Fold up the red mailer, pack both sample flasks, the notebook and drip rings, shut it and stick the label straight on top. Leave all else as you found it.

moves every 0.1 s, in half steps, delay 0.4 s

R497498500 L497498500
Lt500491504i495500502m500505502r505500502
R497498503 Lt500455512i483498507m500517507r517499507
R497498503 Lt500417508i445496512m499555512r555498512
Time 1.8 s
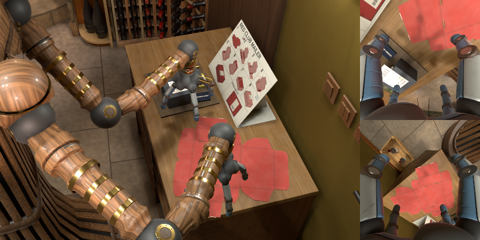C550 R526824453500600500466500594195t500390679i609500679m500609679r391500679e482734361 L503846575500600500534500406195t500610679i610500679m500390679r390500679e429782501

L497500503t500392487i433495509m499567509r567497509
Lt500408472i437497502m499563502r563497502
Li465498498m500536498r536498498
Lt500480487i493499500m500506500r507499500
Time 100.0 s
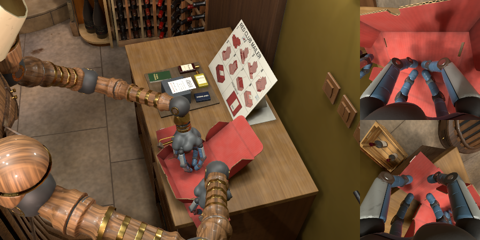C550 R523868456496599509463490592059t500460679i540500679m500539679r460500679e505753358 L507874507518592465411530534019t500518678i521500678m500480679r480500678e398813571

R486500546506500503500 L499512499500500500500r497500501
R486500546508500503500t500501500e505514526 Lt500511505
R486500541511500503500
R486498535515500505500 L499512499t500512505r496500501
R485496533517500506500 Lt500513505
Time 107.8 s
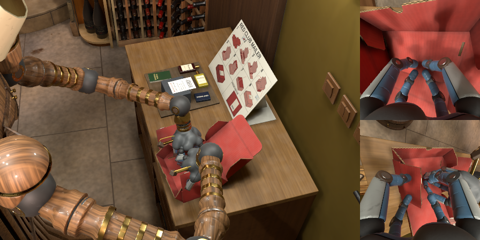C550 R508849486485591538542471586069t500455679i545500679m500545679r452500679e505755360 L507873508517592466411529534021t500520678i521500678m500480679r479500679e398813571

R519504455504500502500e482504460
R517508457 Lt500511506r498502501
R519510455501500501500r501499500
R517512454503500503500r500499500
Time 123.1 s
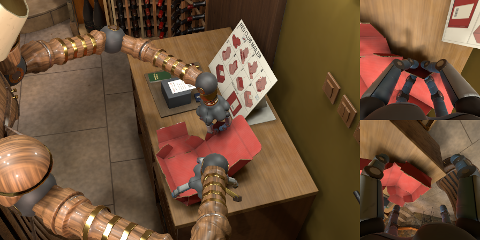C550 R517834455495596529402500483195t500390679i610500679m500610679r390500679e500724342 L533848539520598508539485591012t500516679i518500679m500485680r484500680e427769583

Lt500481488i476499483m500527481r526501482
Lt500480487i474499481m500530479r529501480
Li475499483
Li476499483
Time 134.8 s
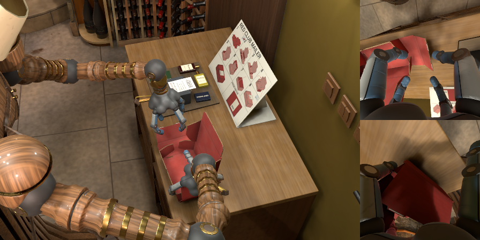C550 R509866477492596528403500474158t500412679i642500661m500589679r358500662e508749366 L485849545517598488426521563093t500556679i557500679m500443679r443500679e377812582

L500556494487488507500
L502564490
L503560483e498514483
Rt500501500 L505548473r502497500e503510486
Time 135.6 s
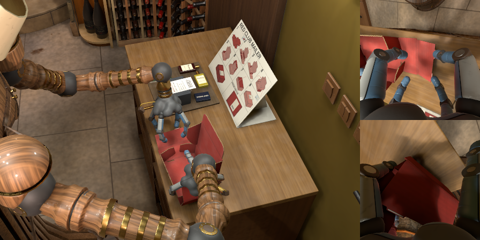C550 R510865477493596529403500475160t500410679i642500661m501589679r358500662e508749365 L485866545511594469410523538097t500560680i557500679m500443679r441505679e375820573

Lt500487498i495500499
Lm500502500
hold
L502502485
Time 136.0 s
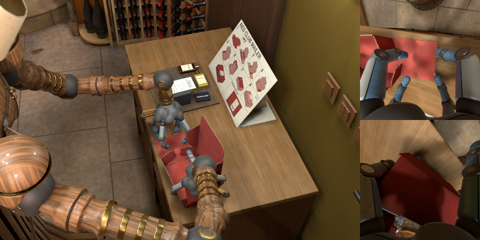C550 R511865476495595531402502478163t500407678i642500661m501589679r358500662e507749363 L486870540511595471410522538100t500566680i553500678m500447678r439513678e376822571

L499502496
L494498508
L491494517
L489476521
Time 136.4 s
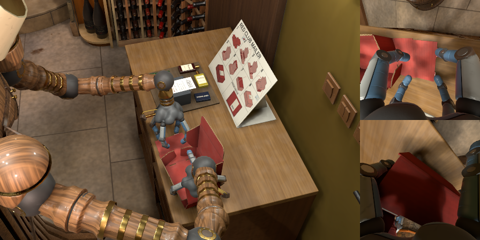C550 R511865476495595531402502479163t500407677i642500661m501590679r358500662e507749362 L486870540511595471410522538094t500566679i549500677m500452677r439512678e377822571

L488450519
L493428507r505495499e509476527
L500416489499500499500t500496500i496500500m500504500r506498500e522472526
R499500499497496500500 L507430463500496500500t500495499i494500499m500505499r506500499
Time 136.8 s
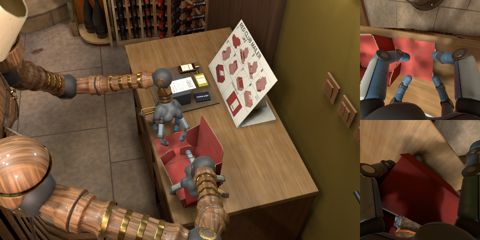C550 R510865476494595531403501478162t500408678i642500661m500590679r358500662e507749363 L485869544511594469410523537082t500554678i549500677m500452677r443506678e374822571

R499500499497496500500 L505466465t500502501i503500501m500497501r497500501
L502492485t500499502i500500502m500501502r501500502
Lt500493502i495500502m500506502r506500502
R497498500 Lt500489501i490500501m500510501r510500501
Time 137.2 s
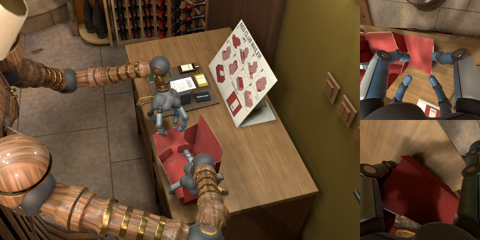C550 R509866478493595529403500475160t500410679i642500661m500590679r358500662e508749365 L484854544513594468410524536078t500551678i547500677m500454677r451500677e375818576

L500498492t500487500i488500500m500513500r512500500
R499500499 L507494463500496500500t500487500i488500500m500513500r513500500
L512492448500494500500t500486500i488500500m500513500r513500500
L508494465t500487500i487500500m500513500r513500500
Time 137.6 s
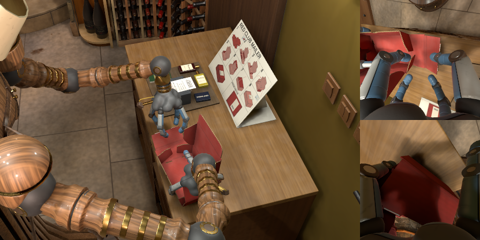C550 R509866477492596528404500474160t500410679i642500661m499590679r358500662e508749366 L485852540512594468410524536070t500546679i544500679m500457679r454500679e378818576

Lt500491499i489500499m500507499r512500499
Lt500493499i494500499m500506499r507500499
Lt500498499m500503499r502500499
R497498500500502500500 L493506501503500500500t500499499i499500499m500503499r501500499
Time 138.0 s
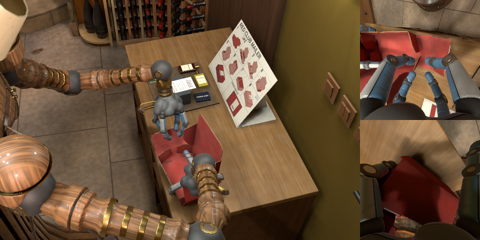C550 R509866477492596528404500474160t500410679i642500661m499590679r358500662e508749366 L487851533513594469409524534039t500530680i530500679m500471680r469500680e380818573

L481526506513498505500t500505500i504500500m500497500r496500500
L474544508518496508500t500512500i512500500m500488500r489500500
L483554505513496505500t500515501i515500501m500484501r486500501
L496556498e493510490
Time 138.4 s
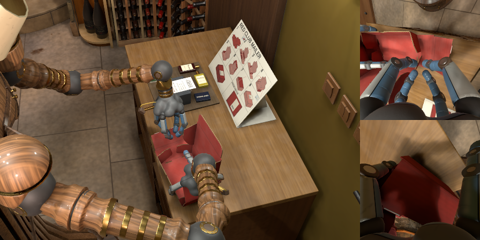C550 R509866477492596528404500474160t500410679i642500661m500590679r358500662e508749366 L487851533513594469409524534024t500522678i522500678m500479679r477500679e381819573

L500550492m500492500
L503540486r497500500
L508524479500500500500i501500500
L509514475i501500500
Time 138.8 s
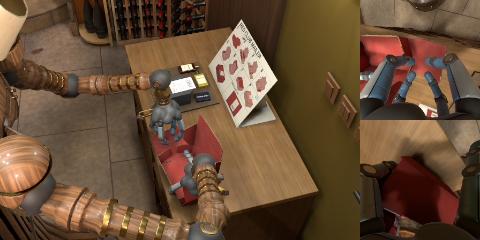C550 R509866477492596528403500474160t500410679i642500661m500590679r358500662e508749366 L483861534510597478407518533048t500535679i533500679m500467679r467500679e378821571

L506514480
L502518487
L500522494m501499501
L500520497
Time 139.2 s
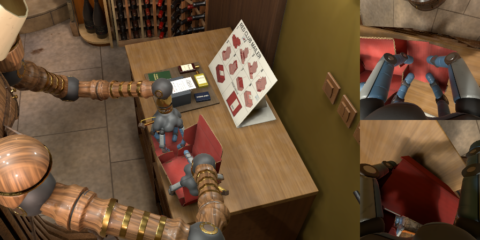C550 R509866477493596528403500474160t500410679i642500661m500590679r358500662e508749366 L485869531510597478407517533056t500538679i537500679m500463678r462500679e378823569

L499510499i501499500
hold
hold
Li501500500
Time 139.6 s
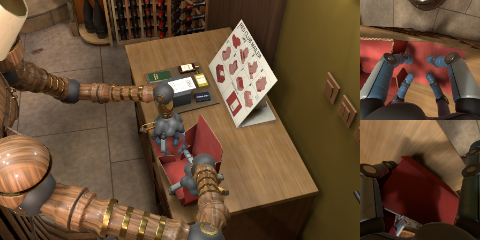C550 R509866477493596528403500474160t500410679i642500661m501590679r358500662e508749366 L486873529510597478407517533055t500537679i537500679m500462679r462500679e379824567

R500500494500496500500 Lt500502501
R502500487500490500500 Li501500500
R503498483499490501500
R503498483499492501500 Lt500503501
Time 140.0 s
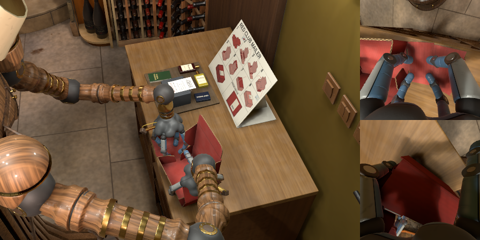C550 R509866477493596528403500474160t500410679i642500661m501590679r358500662e508749366 L486873529510597478407517533055t500537678i538500679m500462679r462500679e379824566

R502498487 L499496499m500500499
R500498494500498500500 L499486499497502497500r499502501
L497484503488502492500r500501500
L496490504478502491500
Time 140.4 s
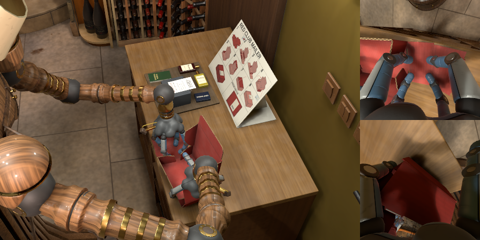C550 R510866475491596528405500469159t500411679i642500661m500590679r358500662e508749364 L486873529509597478407516533055t500537678i538500679m500462679r463499679e379824566

L496494504473500489500t500499500i499500500r500499500e466512490
L496496504475500488500r500499500
L497506503485500492500
L497514500494500497500m500500501
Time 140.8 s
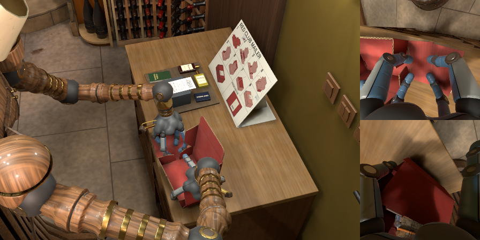C550 R511866473490596528406499467159t500411679i642500661m500590679r358500662e508748363 L486871529512595472408522533057t500539679i538500679m500462678r462501679e377825566

L499512499
hold
hold
L500504500
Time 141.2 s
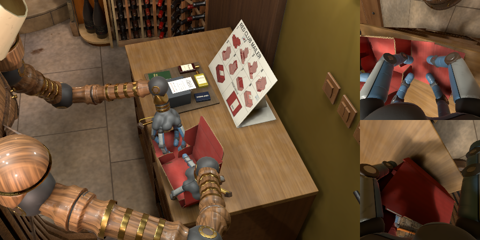C550 R510866473490596528406500467159t500411679i642500661m500590679r358500662e508748363 L486871529518589458410532529056t500538679i537500679m500462678r462500679e371828563

Lt500502501
Rt500504500m500491501 Lr500501500
Rt500510501i499500500m500481501r501500500 Lt500503501
Rt500517500i496500503m500472500r504500503
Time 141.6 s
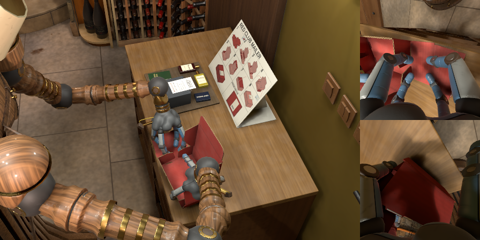C550 R510866473490596528406500467159t500411679i642500661m500590679r358500662e508748363 L486872529518589458410532529054t500536678i537500679m500462679r462500679e370828563

Rt500518501i493500505m501474500r506500505
Rt500521499i495500504m501478498r505500504 Lt500503502
Rt500521499i497500502m501478498r504500503 Lt500504502
Rt500520498i499500501m501477497
Rr503500502
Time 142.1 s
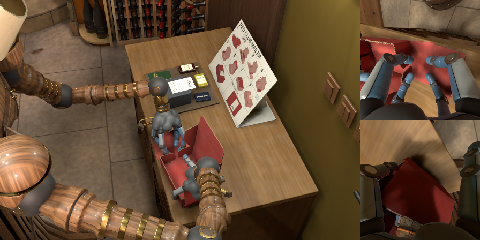C550 R510866473490596528406499467143t500415679i638500665m499578679r363500665e508748363 L486872529518589458410532529055t500537678i537500679m500462679r462500679e370828563

Ri498500501
Lt500505502
hold
Ri496500502m501477498r501500501 L497496503
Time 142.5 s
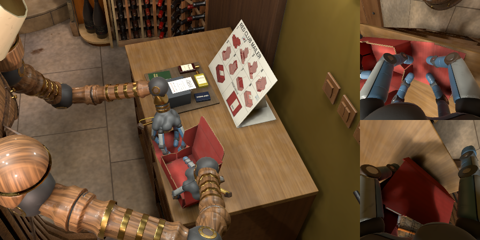C550 R510866474490596528405500467138t500419679i631500670m500577679r369500670e508748363 L486872529518589458410532529054t500536678i537500679m500462679r462500679e370828563

L494480511
Ri495500503r501500500 L489458521497502497500t500495500i495500500m500506500r505500500
Ri495500503 L486434529493502496500t500486499i489500500m500512500r511500500
L479434542490500495500t500485499i488500500m500513500r512500500
L472454558486500494500t500487499i488500500m500512499r512500500
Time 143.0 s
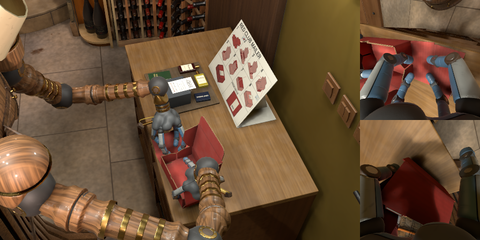C550 R511866474490596528405500467138t500419679i626500672m500577679r370500671e508748363 L486871529518589458410532529057t500539680i537500679m500462679r462500679e370828563

L468478574483502494500t500495498i494500498m500507497r506500498e468492519
L466498584480500494500t500490495i485500493m500516492r515500493e467492517
L469518573480500494500t500500501i499500500m500501500r501500500
L477538552483500494500t500496499i493500498m500506498r507500498
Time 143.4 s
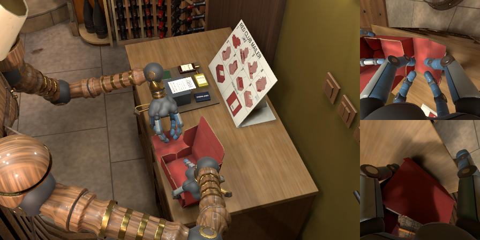C550 R510866474490596528406500467138t500419679i621500675m500577679r377500675e508748363 L482858537521586454411536528034t500526679i527500679m500473680r472500679e368826567

L485552531486500494500t500493496i489500494m500510495r511500494
L489560521486500494500t500501500i502500501m500497501r498500501
L492546512490500495500t500498499i498500499m500501499r502500499
L494520505t500506504i508500505m500491505r492499505
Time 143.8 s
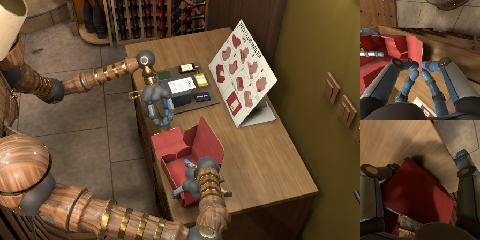C550 R510866474490596528406500467138t500419679i621500675m500577679r377500675e508748363 L476860553525577442413545522017t500520677i518500676m500483676r482500676e360826568

L497502500500500500500t500501500i500500501m500500501r500499500
L499498499t500495498i492500496m500508496r508500496
Lt500502502i503500502m500497502r497500502
hold
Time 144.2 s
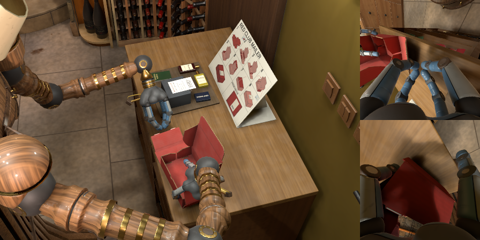C550 R510866474490596528406500467138t500419679i621500675m500577679r377500675e508748363 L474870557528570435415550518013t500517676i515500675m500485675r485501675e358829564

Lt500505503
L500498497
hold
R500500497
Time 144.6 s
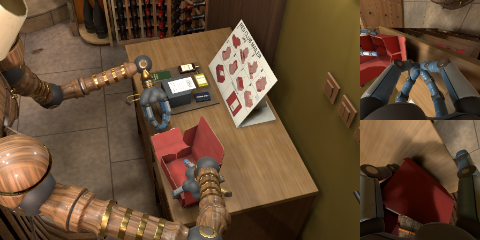C550 R510866474490596528406500467138t500419679i621500675m500577679r377500675e508748363 L474870558528570435415550518013t500518677i515500676m500485676r485500676e358829564

hold
R499498499
L502498496499500499500
L513500485492502494500
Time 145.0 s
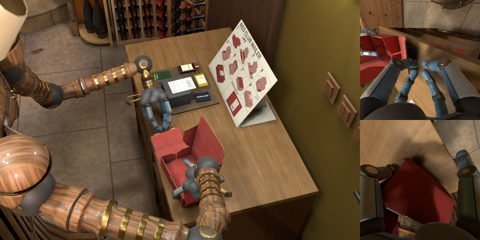C550 R510866474490596528406500467138t500419679i621500675m500577679r377500675e508748363 L474870557528570435415550518021t500521679i520500679m500480679r480500678e358828564

L525500474486504491500
L524494467492504491500
L517486465500502489500e503506489
L511480462505500487500
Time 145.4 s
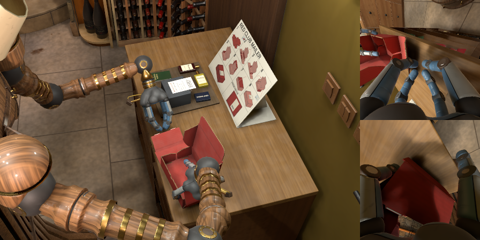C550 R511866474490596528406500467138t500419679i621500675m500577679r377500675e508748363 L475870557529569434416551517022t500521679i520500679m500480679r480500679e358829564

L510476461508500485500
L511474457513502479500
L513470455518502472500
L510470455521502470500
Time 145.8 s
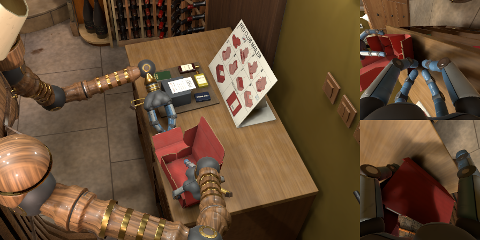C550 R511866474490596528406500467138t500419679i621500675m501577679r377500675e508748363 L480868550532564430421558517022t500521679i520500679m500480679r480500679e360830562

L507474461521502470500e481526438
L507478466519502471500
L505482470518502472500m502498501
L505484473516502474500e483516450
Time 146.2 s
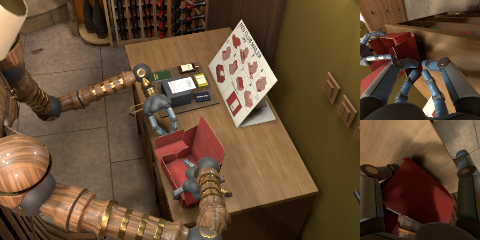C550 R511866473490596528406500467138t500419679i621500675m501577679r377500675e508748363 L483862541543565437432569525021t500521679i520500679m499480679r480500679e357835552

L504488477515500478500i502499501e466502490
L501490480516500479500e453490522
L499490479518500475500m499500500e440480545
L499488476518500472500i503498501e436474560
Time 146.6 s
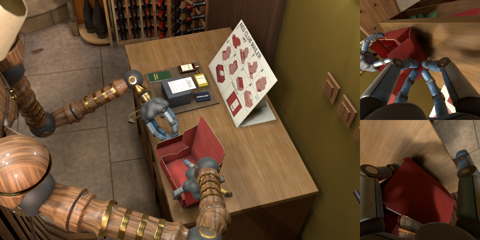C550 R511866473490596528406500467138t500419679i621500675m502577679r377500675e508748363 L486858534557562446449578537022t500521679i519501678m500480679r480500679e353841536

L505478468516498479500e458474561
L513470455515496489500i504498501e490476553
L517476445519494496500e513482543
Rm497477498 L520488443523494498500e529490531
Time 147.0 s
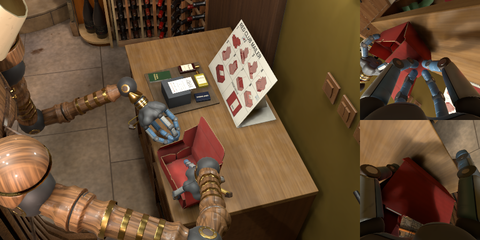C550 R511866473490596528406500467138t500419679i621500675m502577679r377500675e507748363 L487855530567558455463580548023t500521679i519501678m500479679r480500679e342839539

L514494459516496499500i508498504e525498515
L503498483i509498505e513502502
L499500499501498499500i509499505e504502499
hold
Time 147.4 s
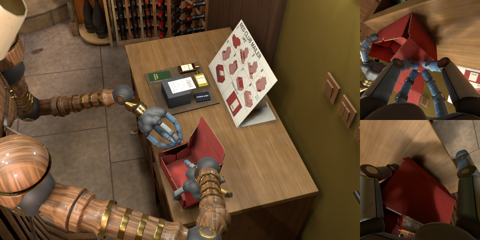C550 R511866473490596527406499467138t500419679i621500675m503577679r377500675e507748363 L491850521573559465467574558023t500521679i516501676m500479679r480500679e337834551

Li508500504
Li508500504
L503504489507496502500e516502499
Rm496477498 L508508479518492505500i508501503e531504498
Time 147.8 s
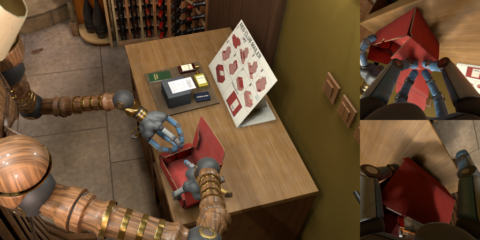C550 R511866473490596527406500467138t500419679i621500675m502577679r377500675e508749363 L492850517574560470467571562023t500521679i519499678m500479679r480500679e340833553

L512510475524490505500e539512483
L514510474527488505500
L513510479527490505500i504502501
L512512486528490507500i503502501
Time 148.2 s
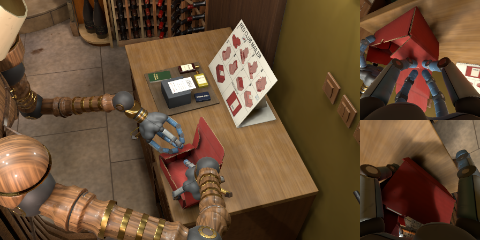C550 R511866473490596527406500467138t500419679i621500675m502577679r377500675e508749363 L493851516574562474465569564023t500521679i521498680m500479679r480500679e341833554

L512516489528492507500
L513516491528492507500i502502501e537520446
L501504510511494503500i501501500e515510475
Rm501477498 L489488535489500497500e481492526
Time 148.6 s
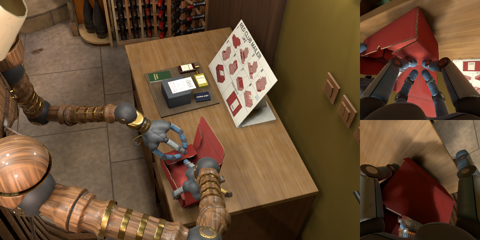C550 R511866473490596528406500467138t500419679i621500675m499577679r377500675e508748363 L496853512572568491458554573023t500521679i524499680m500479679r480500679e349836548

L484482553475506493500i500501500e458478555
L481486556469508493500e453472561
L481492556466510493500i497500499e451468565
L481498556466514493500e451462568
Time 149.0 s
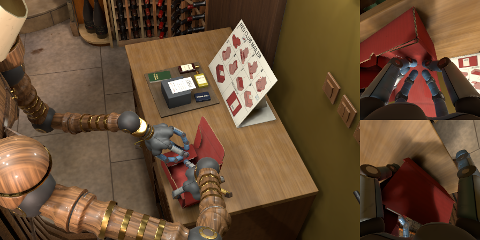C550 R511867473490596528406500467138t500419679i621500675m498577679r377500675e508749363 L497854512570571502454543577023t500521679i524500680m500479679r480500679e355839541

L482502557466516493500i499500500e455456569
L480508560468516492500e461452569
L480514557469516493500e469454564
L483520555470514495500
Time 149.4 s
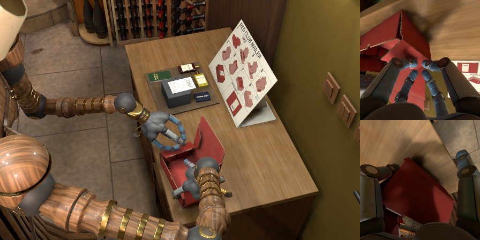C550 R511866473490596528406500467138t500419679i621500675m499577679r377500675e508749363 L494852523573566482461562568023t500521679i521500679m500479679r480500679e344834554

L489534541475514493500
L496554525480512494500
Rm502476498 L504556499485510495500
L515532467490506498500
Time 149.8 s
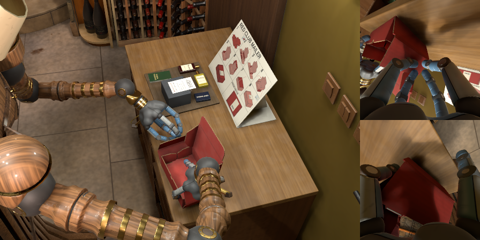C550 R511866473490596528406500467138t500419679i621500675m499577679r377500675e508749363 L490854535572556459471578555023t500521679i520500679m500479679r480500679e335824568

L520506448
L520486446503500500500m501500500
L514484459504498502500
L506490478
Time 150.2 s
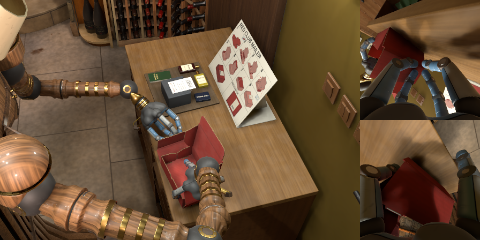C550 R511866474490596528406500467138t500419679i621500675m500577679r377500675e508749363 L490865537570546446479586546022t500521679i521500679m500479679r480500679e335822570

Lm502497501
Rm499477498 Lm502497502
Lm502496502
L499496493503498500500i501499500m502496502
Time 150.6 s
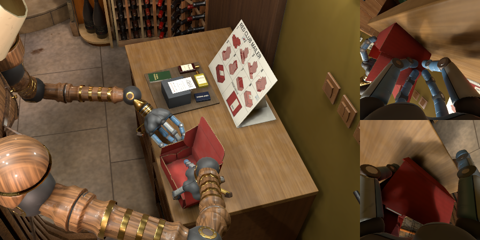C550 R511866473490596528405500467138t500419679i621500675m501577679r377500675e507748363 L494863528570547446478586546020t500521679i520501679m499482678r480500679e340824569

L502490482507494502500i501498500m502495502
L504484472513490502500
L505484468517488503500m503494503
Rm496477499 L507486469521488505500m504492504
L507492472527488505500i504495502m506490505
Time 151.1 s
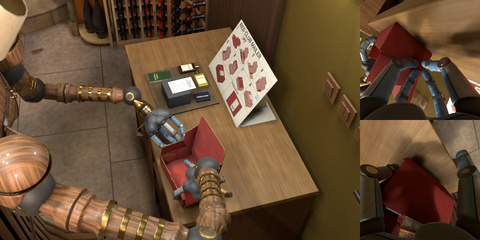C550 R511866473490596528405500467138t500419679i621500675m501577679r377500675e507748363 L494863527571547447477586547019t500521679i520501679m499482678r480500679e340824568

Rm493477499 L507496475530486505500i505493503m507488506
L508498476531484504500i506493504m508486507
Rm495478498 L508500476532486505500i507492504m509484508
L509498475531486507500i507491503m510482508
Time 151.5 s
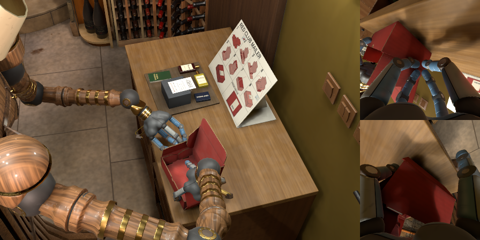C550 R512866472490596527405499469138t500419679i621500675m504576679r377500675e507748362 L495860524573555460471578555016t500521679i517504677m497485676r480500679e340827565

L508500473531486507500i508490503m510481508e542534434
L508504473532486508500i509489503m510481507
L511506473532486508500i511488504m511480507
L512508475532486508500m511480507
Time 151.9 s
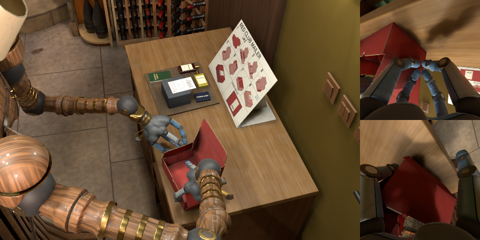C550 R512866472490596527405499469137t500419678i621500675m506576679r377500675e507748362 L495860523573565481462562568015t500521679i517505678m497486676r480500679e343832556

L512512475532486508500i514487506m511480507e548528422
L514516476531484510500i515486506m511480507e548528408
L515520478531482510500i516485506m511480508e547526398
L515522478532482511500i517484506
